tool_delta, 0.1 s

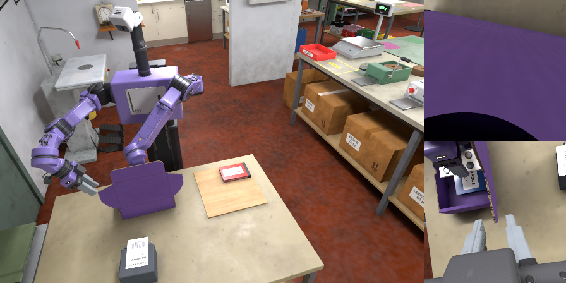R -494 743 733, 48 87 13, 26 0 -96, 30. L -340 878 850, 1 100 1, -96 1 -27, 57. Base. Camera 962, -3 59 81, 100 4 0

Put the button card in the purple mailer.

R501500500500500500500 L501503541499501500490 B500500500
